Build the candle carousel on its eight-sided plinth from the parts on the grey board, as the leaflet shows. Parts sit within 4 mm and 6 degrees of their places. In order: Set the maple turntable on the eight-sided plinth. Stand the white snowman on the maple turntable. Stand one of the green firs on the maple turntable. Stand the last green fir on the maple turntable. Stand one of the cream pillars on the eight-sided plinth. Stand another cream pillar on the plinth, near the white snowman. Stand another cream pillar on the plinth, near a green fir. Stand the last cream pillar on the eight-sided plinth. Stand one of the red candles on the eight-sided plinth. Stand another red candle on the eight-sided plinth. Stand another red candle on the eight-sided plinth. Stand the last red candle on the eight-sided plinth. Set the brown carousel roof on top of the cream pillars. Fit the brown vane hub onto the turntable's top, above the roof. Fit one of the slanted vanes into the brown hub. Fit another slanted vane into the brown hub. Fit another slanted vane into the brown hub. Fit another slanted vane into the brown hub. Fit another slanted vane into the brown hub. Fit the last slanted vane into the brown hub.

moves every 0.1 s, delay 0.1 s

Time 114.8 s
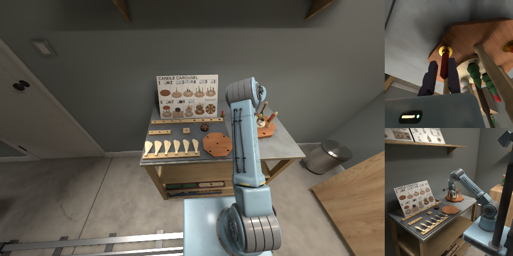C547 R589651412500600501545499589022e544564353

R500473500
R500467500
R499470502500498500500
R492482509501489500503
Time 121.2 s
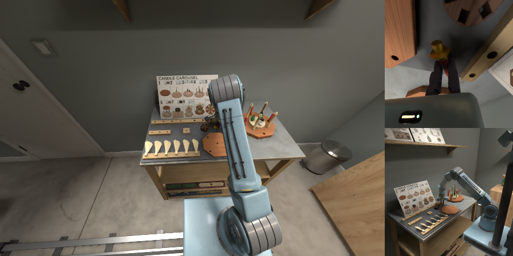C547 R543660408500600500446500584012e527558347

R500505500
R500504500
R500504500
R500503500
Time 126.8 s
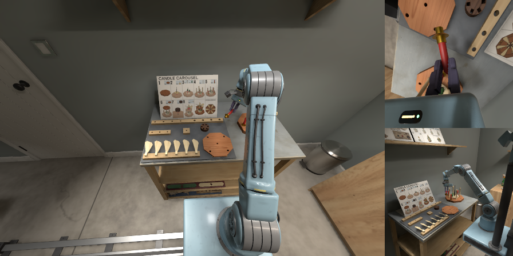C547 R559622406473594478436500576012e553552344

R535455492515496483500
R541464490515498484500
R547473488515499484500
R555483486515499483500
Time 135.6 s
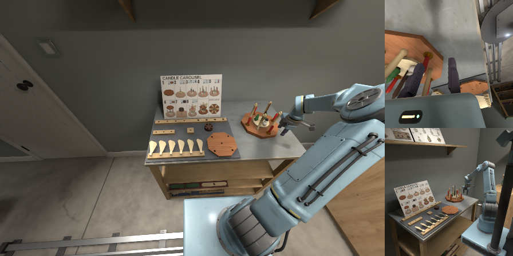C547 R626639373500600500479500402050e604545309

B499552499
B499557499
B500561499
B499564499
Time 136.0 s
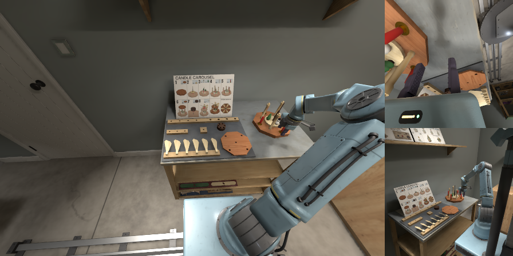C547 R626639373500600500479500402050e605545309

B499564499
B499563499
B499561499
B500557500
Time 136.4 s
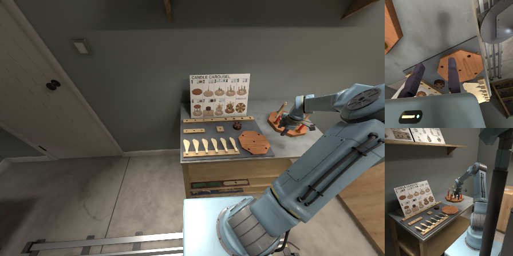C547 R626639373500600500479500402050e606545309

B499552500
B499544499
B500535499
B499526500
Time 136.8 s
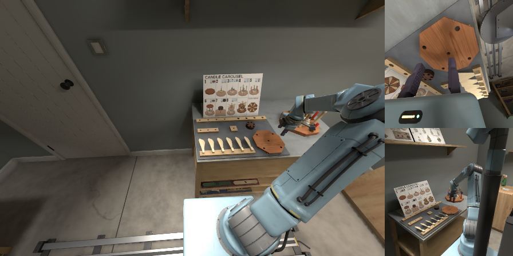C547 R626639374500600501479501402050e602545309

B499517500
hold
hold
hold
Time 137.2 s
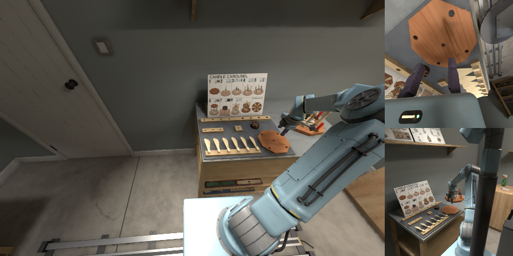C547 R626639373500600500479500402050e602545308

hold
hold
hold
R498512502
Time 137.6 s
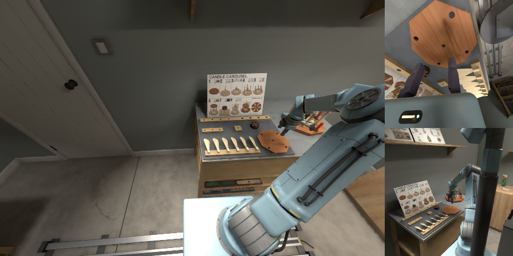C547 R626639373500600500479500402050e602545308

R497525503
R497530504501499500500
R496529503
R497526503
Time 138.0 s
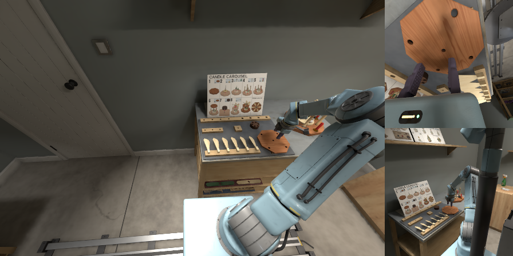C547 R625650375500600501480501402050e604549312

R497524503
R498517502
R500510499
R501504491
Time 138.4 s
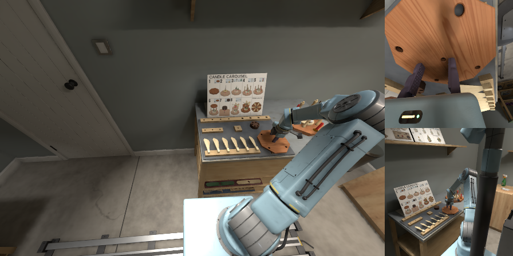C547 R623659376500600501480501402050e607554316

R501503483
R501503480
R501503480500500500500
R501503479
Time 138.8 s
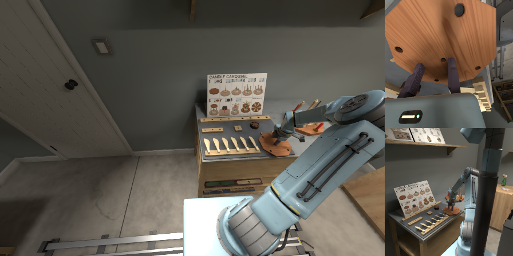C547 R624659370500600502480502402050e607552313

R502503480
R501500488
R501497495
R500490499
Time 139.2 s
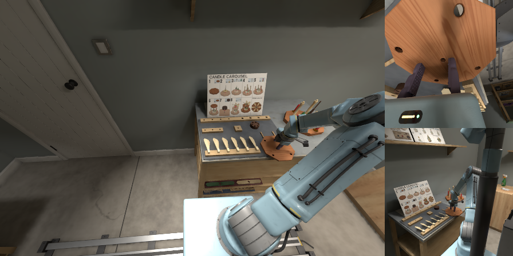C547 R624658363500600502480502402050e607549309

R500486500
R500490500
R500497500
hold
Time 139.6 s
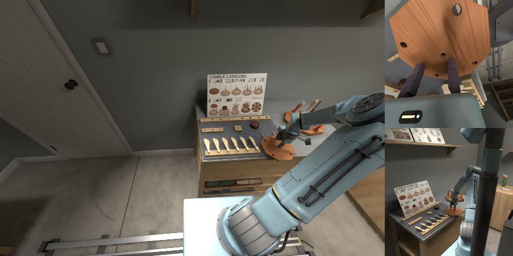C547 R624654363500600502480502402050e605547307

hold
R500487500
R500475500501500500474
R500481497507498499500
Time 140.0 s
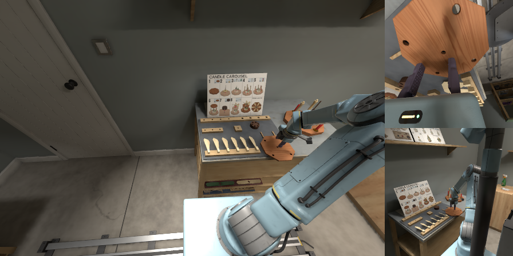C547 R624650363500600502480502402050e605546306

R499494495513496498500
R498500493517494497500
R498500492520493497500
R498500491521494498500
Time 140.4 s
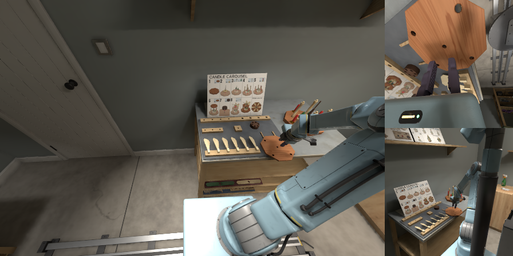C547 R624647361503597523488523403024e603541296

R498499491521495499500
R497499491521495499500
R497499491521496499500
R497499491521498499500
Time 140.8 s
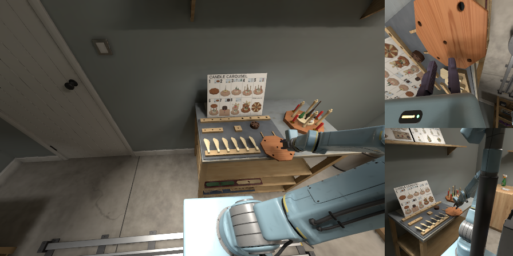C547 R623647357503587549495549413024e609541280

R497499491522499499500
R498498491522499500500
R498497491522500500500
R498497490521502499500
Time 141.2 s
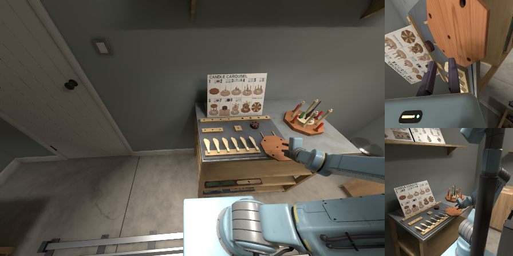C547 R622645352503564577498577436024e618549263

R497498490521503499500
R498498490521504499500
R499498490521505499500
R498497490521505498500
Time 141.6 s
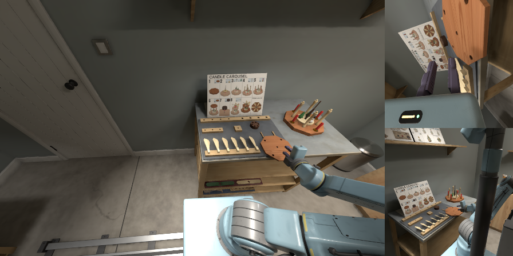C547 R621644348508536593497593464024e627562250

R498498489521505498500
R499498490519506498500e517554472
R500499492516505498500
R500500495511503498500
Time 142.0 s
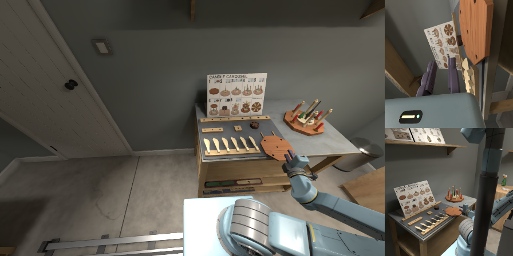C547 R621642343516510598498599490024e635583237

R501500497507502499500
hold
hold
R500501500500500500500
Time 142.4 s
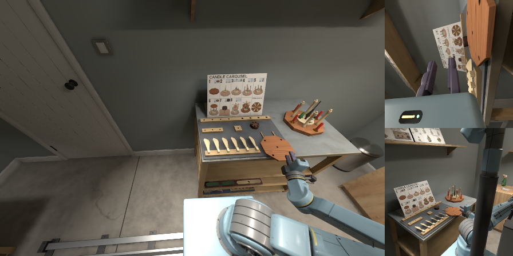C547 R621642342520498598500600502024e637593233

hold
R499503500
R498514499
R499527498500501500500
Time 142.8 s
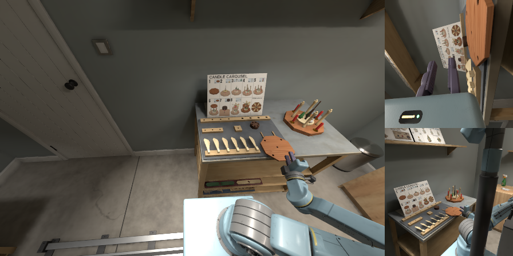C547 R621643341520498598500600502024e637594233

R500535498
R500536499e506538501
R501530504e505533505
R503520511
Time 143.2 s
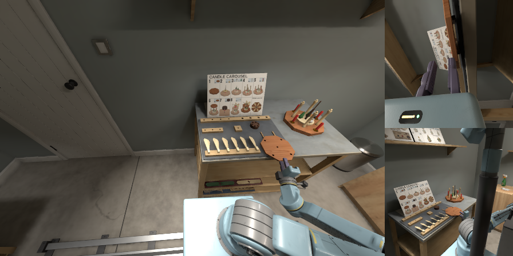C547 R621656341521498598500600502024e640608233

R504510517
R504502519
R504498516
R503497512
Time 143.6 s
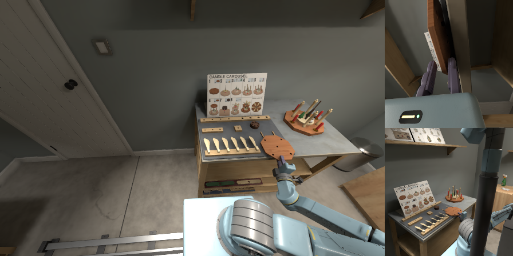C547 R622661347521498598500600502024e643614240

R501497506
hold
hold
R500500500500500500476
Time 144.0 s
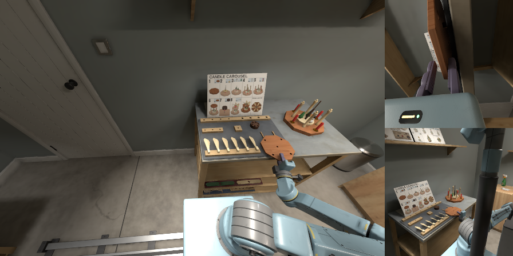C547 R623660350521498598500600502024e644614243

hold
hold
hold
hold
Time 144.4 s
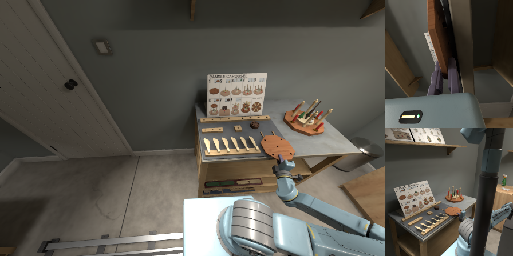C547 R623660351521498598500600502009e644613243

hold
hold
hold
R501488500
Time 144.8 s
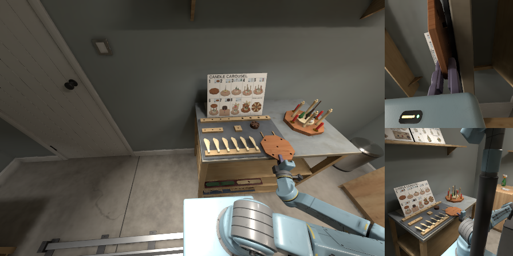C547 R623660351521498598500600502009e644613243

R501476500
R500470500e496473495
R501470501e495474495
R509467507e494468499
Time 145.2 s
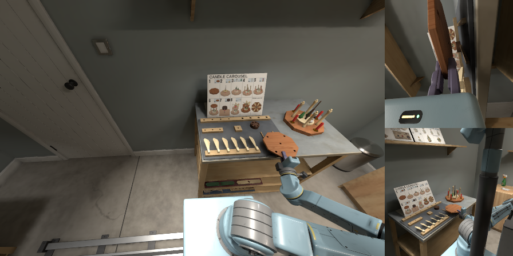C547 R623651350521499598500600501009e643605242

R519464514501499499500e492464504
R526459519501498499500e490461504
R530455522500498500500e489461503
R532454523500498500500
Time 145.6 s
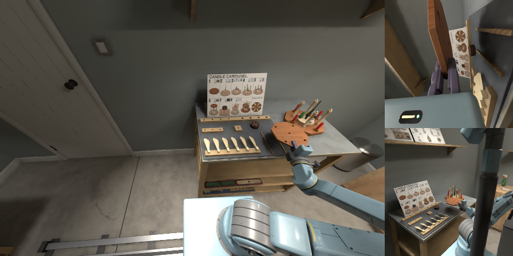C547 R632633357519498598500600502009e639589243

R534457524501498500500
R538464528501498500500
R543472531501498499500e504502515
R545483533501498499500e512519518
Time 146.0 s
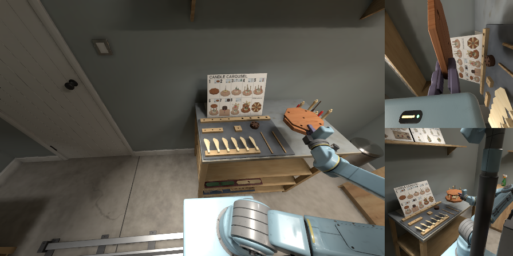C547 R645618367515499599500600501009e636578247

R547491534500499500500e516529522
R547498534500499500500e513521531
R544501532e508510539
R543501532501498500500e505507543
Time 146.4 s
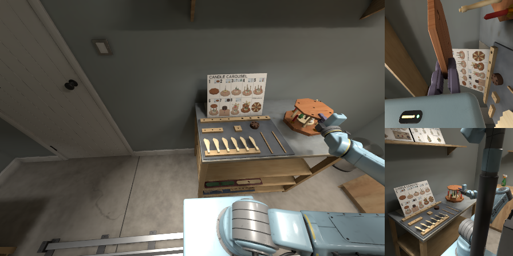C547 R665612382512499599500600501009e641586257

R544501532500498500500e503508547
R543502531500499499500
R540502530500499499500
R535502527500499500500
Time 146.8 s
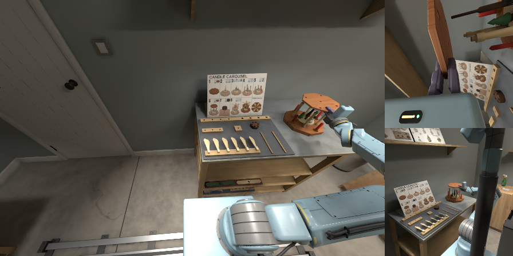C547 R686612398509498600500600502009e642589278

R527501521500499500500
R520501515
R510502508
hold
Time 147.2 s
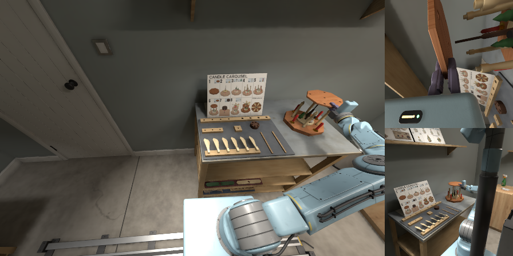C547 R697612406508499600500600501009e640594296

hold
hold
hold
hold
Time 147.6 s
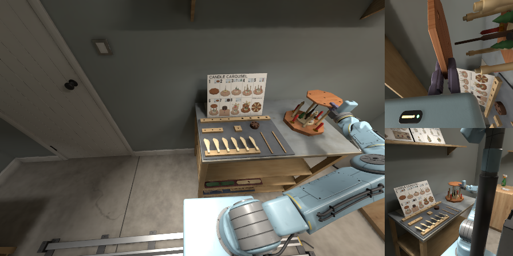C547 R697612406508499600500600501009e640595297

R500502499501499500500
R499504499
R498504499
R498504500
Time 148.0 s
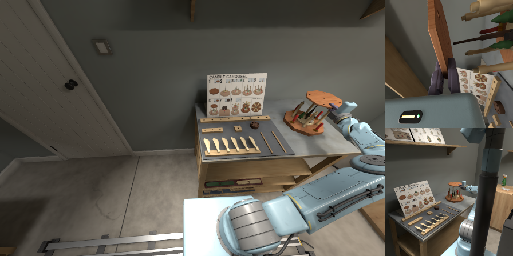C547 R697614406507499600500600501009e640596297

R499505500500499500500
R500505500
R500504500
R500504500
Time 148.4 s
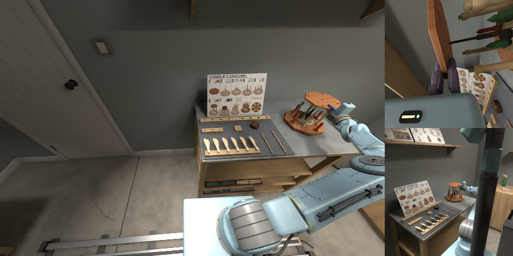C547 R697616406506499600500600501009e640597297

R500505500
R500505500
R500505500
R500504500
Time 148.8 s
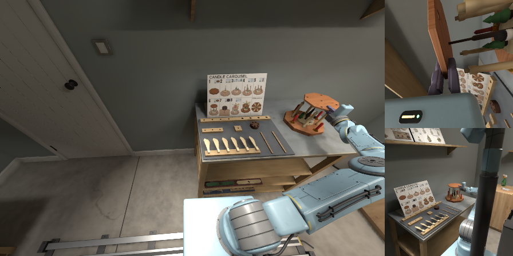C547 R697618406506499600500600501009e641598297

R500504500
R500505500
R500505500
R500504500
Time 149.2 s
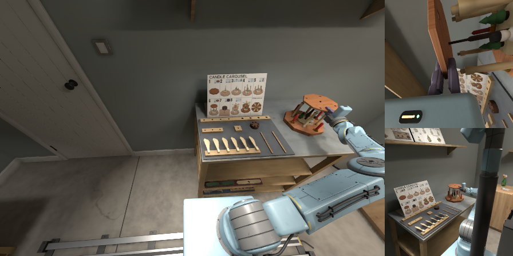C547 R697620406506499600500600501009e641599297

R500504500
R500505500
R500504500
R500502500
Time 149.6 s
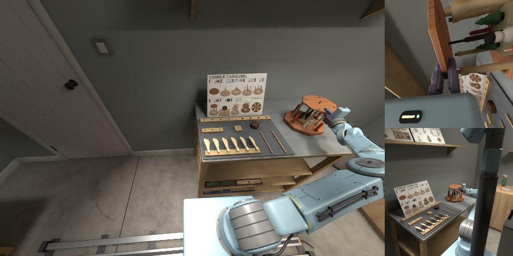C547 R697622406506499600500600501009e641601297

hold
hold
hold
R500500500
